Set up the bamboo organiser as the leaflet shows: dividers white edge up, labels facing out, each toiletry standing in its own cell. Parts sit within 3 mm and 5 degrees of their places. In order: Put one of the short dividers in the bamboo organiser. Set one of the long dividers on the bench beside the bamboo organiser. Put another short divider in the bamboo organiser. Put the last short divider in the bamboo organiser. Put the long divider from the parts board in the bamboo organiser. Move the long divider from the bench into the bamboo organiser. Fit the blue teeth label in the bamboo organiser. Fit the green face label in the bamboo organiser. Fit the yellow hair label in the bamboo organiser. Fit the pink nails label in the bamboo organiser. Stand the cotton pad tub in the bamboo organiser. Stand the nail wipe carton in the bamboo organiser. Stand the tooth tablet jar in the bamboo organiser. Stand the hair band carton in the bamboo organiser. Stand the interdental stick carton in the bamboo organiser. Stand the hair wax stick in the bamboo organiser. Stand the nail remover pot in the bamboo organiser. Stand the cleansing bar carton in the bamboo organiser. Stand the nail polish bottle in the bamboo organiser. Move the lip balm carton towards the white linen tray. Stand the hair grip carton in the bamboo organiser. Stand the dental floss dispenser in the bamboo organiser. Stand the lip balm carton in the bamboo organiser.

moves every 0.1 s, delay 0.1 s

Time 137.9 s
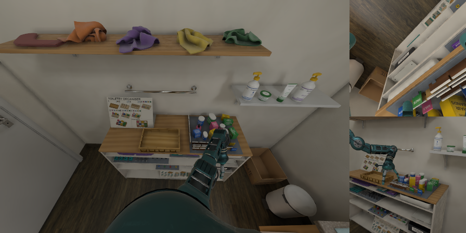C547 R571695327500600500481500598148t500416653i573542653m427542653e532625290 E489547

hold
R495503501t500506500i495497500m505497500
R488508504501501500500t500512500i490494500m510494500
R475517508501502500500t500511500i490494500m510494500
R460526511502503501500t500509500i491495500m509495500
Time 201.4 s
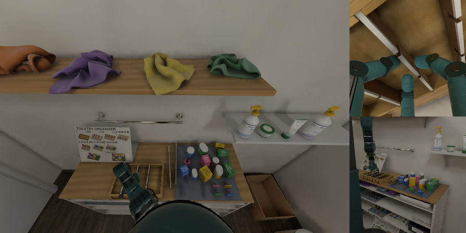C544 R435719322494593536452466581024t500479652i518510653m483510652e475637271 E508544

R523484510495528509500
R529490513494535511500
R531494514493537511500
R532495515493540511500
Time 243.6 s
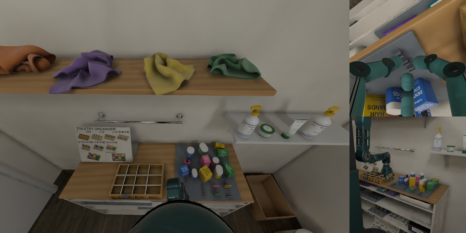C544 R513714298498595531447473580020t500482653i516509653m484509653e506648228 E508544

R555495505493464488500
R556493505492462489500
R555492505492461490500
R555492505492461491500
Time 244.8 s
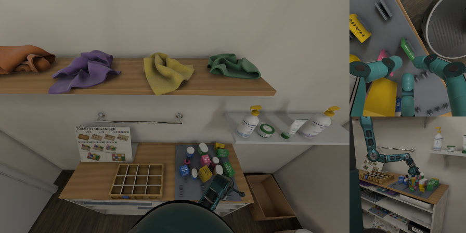C544 R573711301499600496412497452020t500482653i516509653m484509653e511648247 E508544

hold
hold
R500507500
R500514500
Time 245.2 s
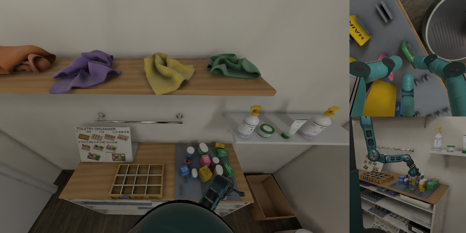C544 R574712301500600496413498452020t500482653i516509653m484509653e512648248 E508544

R500516499
R500515500
R500509500
hold
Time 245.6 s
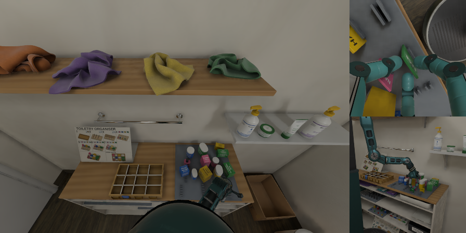C544 R573719301500600495412497452020t500482653i516509653m484509653e513648249 E508544

hold
Rt500503500i497499500m503499500
Rt500505500i496497500m504497500
Rt500505500
Rt500505500i495497500m505497500
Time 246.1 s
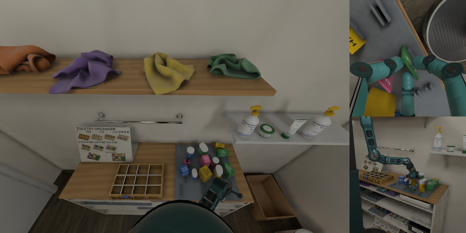C544 R573719301500600496412498452014t500485653i513508653m487508653e513648249 E508544

Rt500505500i495497500m505497500
Rt500505500i495497500m505497500
R500501500t500500499i500500499m505497499
Rt500502499i497498498
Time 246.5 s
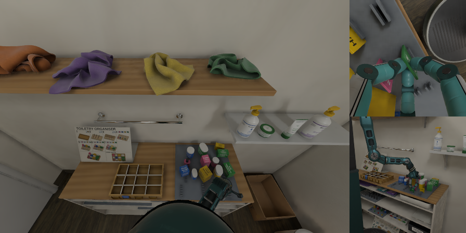C544 R574719301500600496412498452006t500490653i511506654m491505654e513648249 E508544

Rt500509495i487492492m511494493
R500500500t500517491i477487485m520489485
Rt500521487i471483478m526485479
R500497500
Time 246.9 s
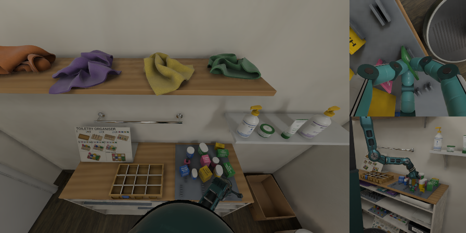C544 R573719301500600496412498452001t500492651i510506653m494504652e513648249 E508544

R500494500i472484479m524486481
R500489500
R497485500
R482481500
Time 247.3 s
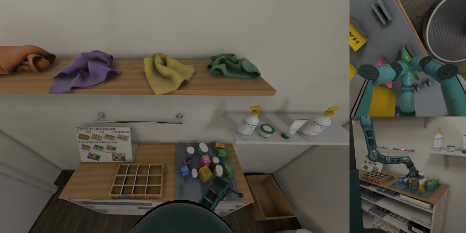C544 R573716301500600496412498452000t500493651i510506653m494503651e513648248 E508544

R464481499500500502500
R448484499
R438488499499501503500
R434492498499501503500
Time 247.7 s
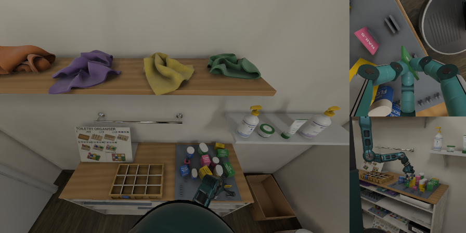C544 R556708301498600496412497452000t500493651i510506653m494503651e506649242 E508544

R435494499500500503500
R438495499500500504500
R440495498499500504500
R442496498499500504500
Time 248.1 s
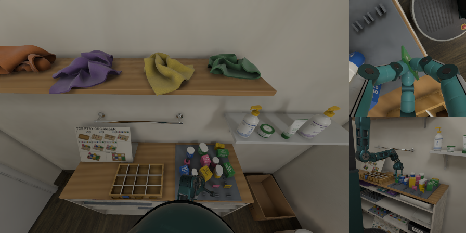C544 R528705300495600495412493452000t500493651i510506653m494503651e502648231 E508544

R443497499
R443497499500499503500
R442497498500499504500
R439498497500500504500
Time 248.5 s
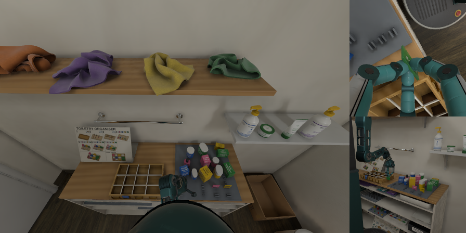C544 R503703299492600495413491451000t500493651i510506653m494503651e507648229 E508544

R437499497500500504500
R438502497500499504500
R442505497500499504500
R460510498
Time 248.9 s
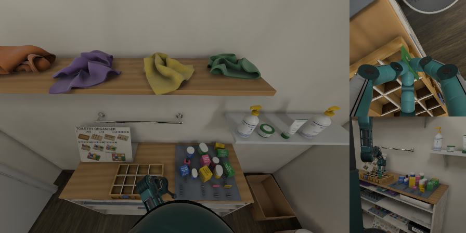C544 R477703298488599496414488450000t500493651i510506653m494503651e507649237 E508544

R481513500
R494509500
R499503500
hold
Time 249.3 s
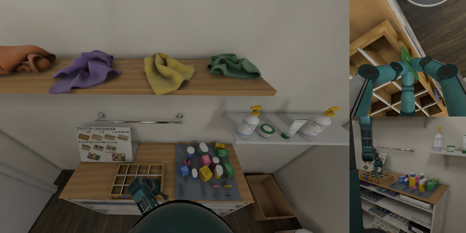C544 R469707297487599496414486450000t500493651i510506653m494503651e505649241 E508544

hold
hold
R499506501499500501500
R499511502498501501500
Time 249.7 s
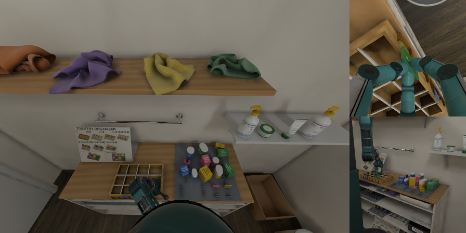C544 R469708298486599496414486451000t500493651i510506653m494503651e505649241 E508544

R500510503
R500507503499501500500
R500504502
R500502502
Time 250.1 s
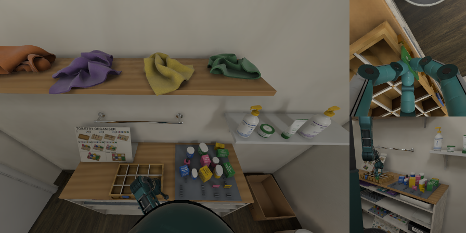C544 R468712298485599494414484452000t500493651i510506653m494503651e503649242 E508544

R501502501
R502501501
R504501500
R504501500
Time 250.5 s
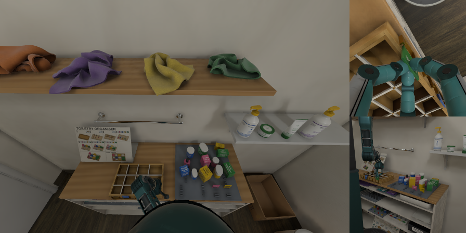C544 R469712299485599494414484452000t500493651i510506653m494503651e503649243 E508544

R501502501500500498500
R498504500500500496500
R496506500501500492500
R495507500501500490500
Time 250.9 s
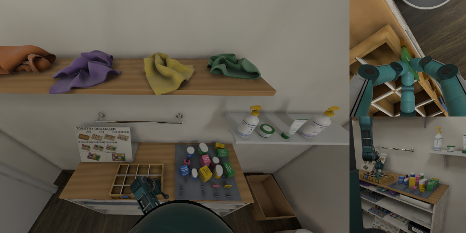C544 R469714299489599494413488452000t500493651i510506653m494503651e503649243 E508544

R495507500500500493500
R497506500500500496500
R499504500
R500503500
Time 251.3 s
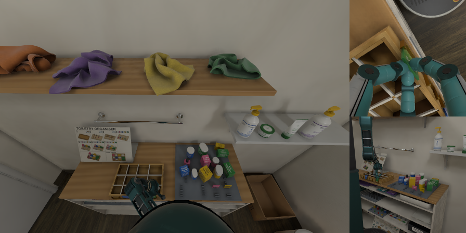C544 R468716299499600494412496452000t500493651i510506653m494503651e499648247 E508544

R500502500
hold
hold
R500501500499500500500t500490501i506503500m494503500
hold
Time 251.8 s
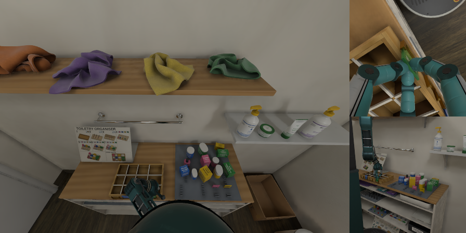C544 R468717299499600494412497452000t500493651i510506653m494503651e499648247 E508544

Rt500489502
Rt500486503i506503499m494503500
Rt500485503i504502500m493504501
Rt500485503i501501501m492504502
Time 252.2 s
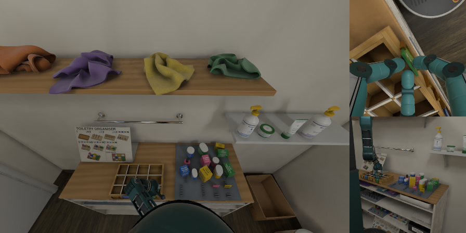C544 R468717299499600494412496452014t500485651i516509652m489506651e499648247 E508544

Rt500486503m495503502
Rt500490503m498501501
Rt500496504
Rt500503503
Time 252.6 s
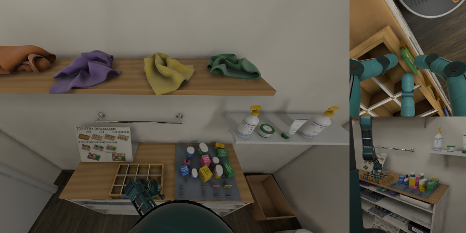C544 R468717299499600494412496452026t500475652i517510653m483510652e498648248 E508544

Rt500506502
Rt500509500
R500502499t500512497
R499494498t500513495
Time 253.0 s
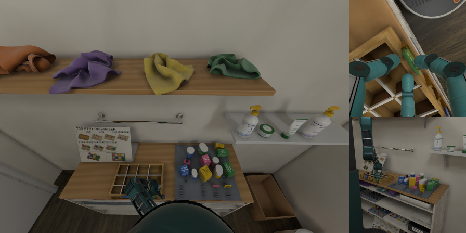C544 R468716299500600494412497452024t500478655i517510653m483510652e498648248 E508544

R499485499t500506495
R500487499t500496499
R501495500t500491502i500500499
R501499500t500492503
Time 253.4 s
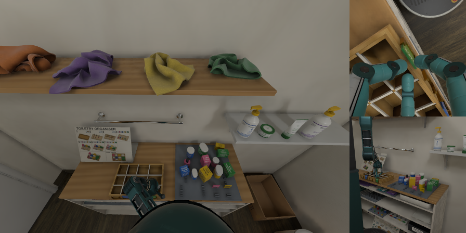C544 R468712298499600494412496452017t500489650i517510653m483510652e499649247 E508544

Rt500495502
R501500500t500499501i499500500
R508500501m501499500
R518499502
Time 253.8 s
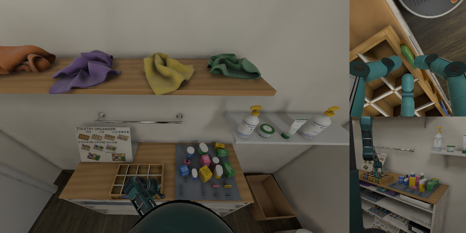C544 R468712298499600493412496452022t500481653i517510652m483510652e499649246 E508544

R534497504501500501500
R549496506
R556496506500500501500
R557497506500500501500
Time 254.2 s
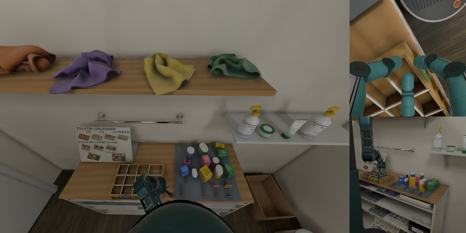C544 R479711300498600494412495452020t500482653i516509653m484509652e505649241 E508544

R555497506501500501500
R551497506
R550497506501500500500
R550497506
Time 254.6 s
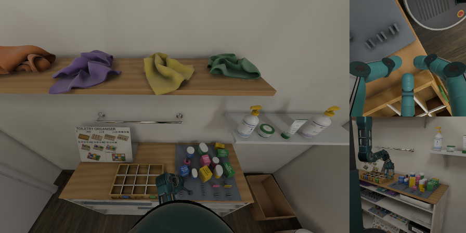C544 R506709303495600494413493452020t500482653i516509652m484509652e506649233 E508544

R551497506501500500500
R552497507
R555497507501499500500
R558497508501499501500
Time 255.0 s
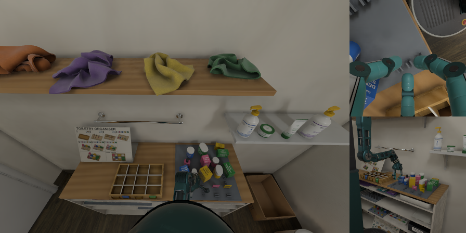C544 R528708305494600495413492452020t500482653i516509652m484509652e504649235 E508544

R561497508
R562497508500500500500
R562497508500500500500
R563498509501500501500
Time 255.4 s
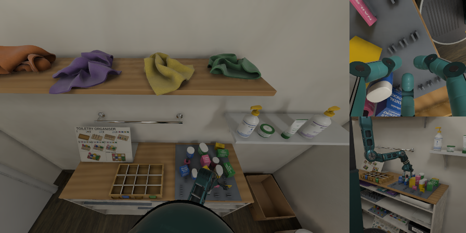C544 R554707308492600495413490451020t500482653i516509653m484509652e509649247 E508544

R562499508
R561500508500500500500
R554503507500500500500
R545506506
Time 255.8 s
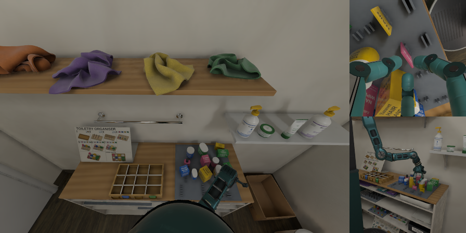C544 R578707311490599496413489451020t500482653i516509652m484509652e524644260 E508544

R526511504
R509512502
R500508500
hold
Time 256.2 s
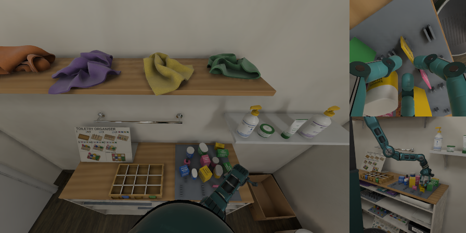C544 R594711314489599496413488451020t500482653i516509652m484509652e534639266 E508544

hold
hold
hold
R500508500500501501500
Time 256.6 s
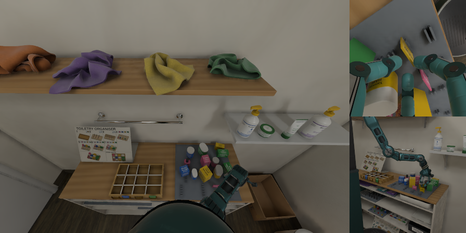C544 R594712314490599496413489451020t500482653i516509652m484509652e535640266 E508544

R500515500
R500517500
R500516500
R500509500
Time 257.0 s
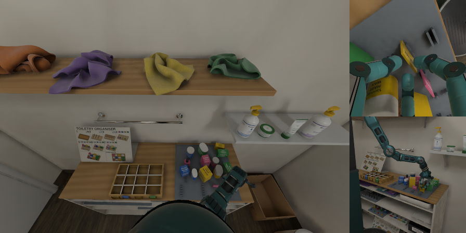C544 R594717313489599496413488452020t500482653i516509652m484509652e536639267 E508544

R500503500
hold
hold
Rt500504500i498499500m502499500
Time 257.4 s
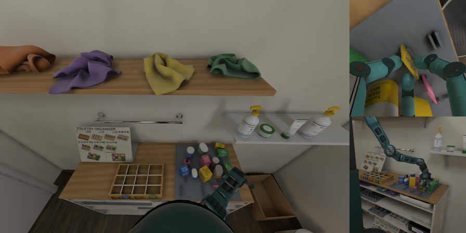C544 R594719313489599496413488452020t500482653i516509652m484509652e537638267 E508544

Rt500506500i496497500m504498500
Rt500506500m504498500
Rt500506500i495497500m504497500
Rt500506500i495497500m504497500
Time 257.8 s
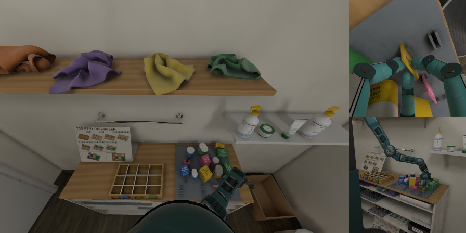C544 R594719313489599496413488452012t500487653i513507653m487508653e537638267 E508544

Rt500506500i495497500m504497500
Rt500501499i500500499m505497499
Rm505497500
Rm505497500
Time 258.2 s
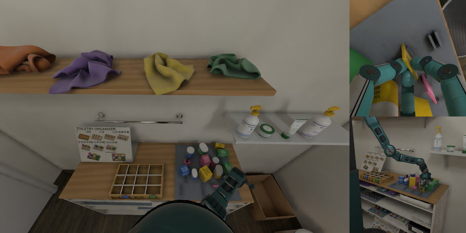C544 R594719314489599496413489452006t500491653i512507654m491505653e537638267 E508544

Rt500505498i493496497m504498497
Rt500513494i483490491m513492490
Rt500520489i475485483m522487482
R500499500t500521487i473484480m525486480
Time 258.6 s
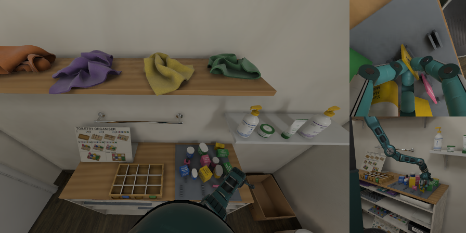C544 R594719313489599496413488452001t500493652i511506653m494504652e537638267 E508544

R500497500
R500495500
R500490500
R498485499
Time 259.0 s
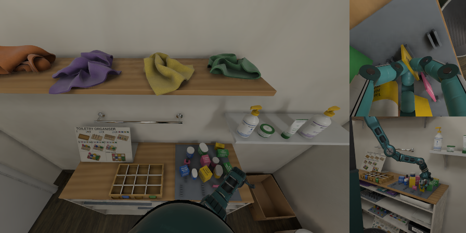C544 R594718313489599496413488452000t500494652i510506652m494503651e536638267 E508544

R487482495
R474482490500499499500
R459485488500498499500
R447488487500497499500
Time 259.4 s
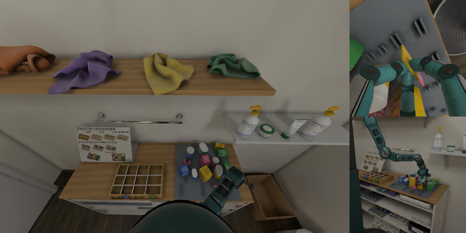C544 R586710311491599496413490451000t500494652i510506652m494503651e529643262 E508544

R439491489499498499500
R436493491499498499500
R435494493
R435495495500498500500
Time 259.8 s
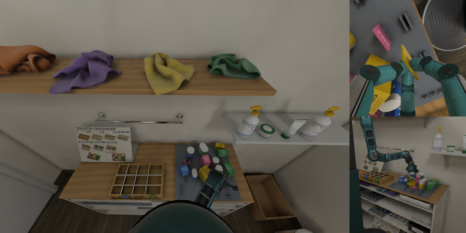C544 R563706307493600496415492449000t500494652i510506652m494503651e511648249 E508544

R436496496500498500500
R438497496500499499500
R441497496500499500500
R444497497500499500500
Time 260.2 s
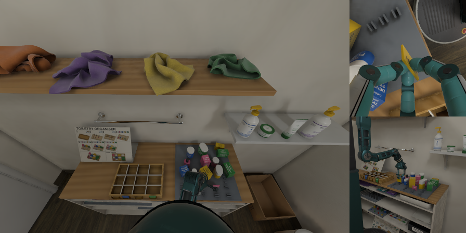C544 R536704305495600496416494447000t500494652i510506652m494503651e503649235 E508544

R447498498500499500500
R449499498500499500500
R449499498500499500500
R448498498
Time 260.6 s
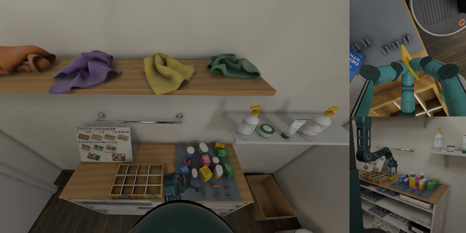C544 R510703303497600496417495445000t500494652i510506652m494503651e506648230 E508544

R445499497500500500500
R442499497500500499500
R438500497
R435500497499500500500
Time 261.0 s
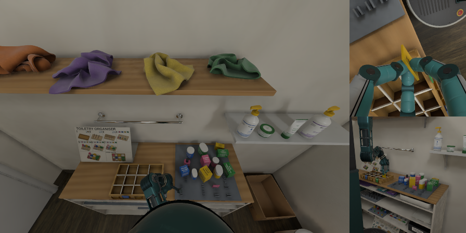C544 R489702302499600497417497445000t500494652i510506652m494503651e507649237 E508544

R434501496499500499500
R434503495500501499500
R437505493500503498500
R444506492499505498500
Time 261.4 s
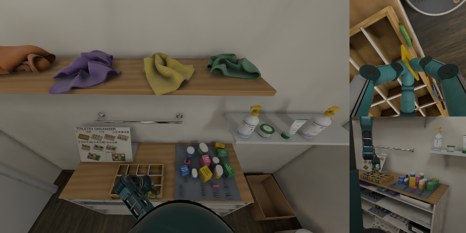C544 R458703300502600497416500446000t500494652i510506652m494503651e495648249 E508544

R464509494499505499500
R484512497
R496508499
hold
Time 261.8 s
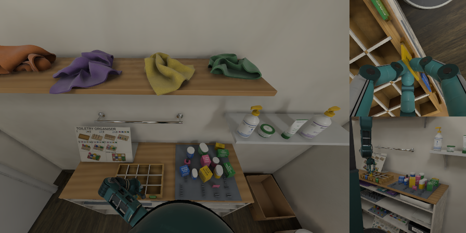C544 R445707298504600496413502450000t500494652i510506652m494503651e483645255 E508544

hold
R500500500
hold
hold
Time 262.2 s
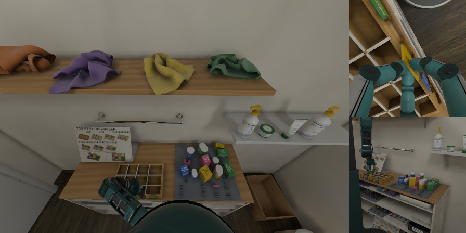C544 R444707298503600496413501450000t500494652i510506652m494503651e482645255 E508544

R500506501499500498500
R500511502499500497500
R500511503499500498500
R499507503
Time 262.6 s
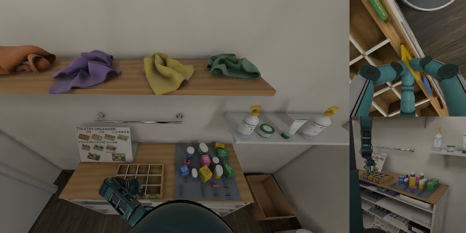C544 R445711298506600495413503450000t500494652i510506652m494503651e481644256 E508544

R500504502
R500503501
R499502501
R498501501
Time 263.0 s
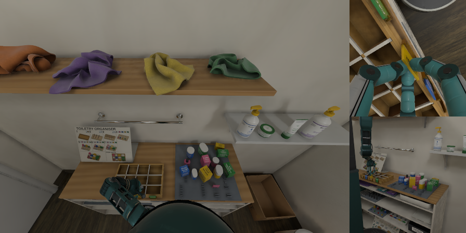C544 R444713299506600495413503450000t500494652i510506652m494503651e480643257 E508544

R496500501
R496500501
R498502500500500502500
R501505500500500504500
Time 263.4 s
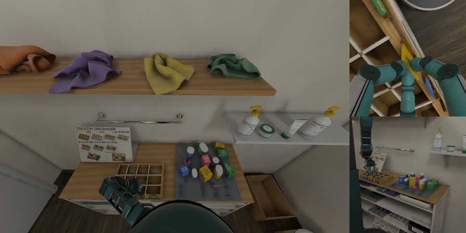C544 R443713299506600495413502450000t500494652i510506652m494503651e479643258 E508544

R504507500500501507500
R506507500501501510500
R505506499501500508500
R502505500500500504500
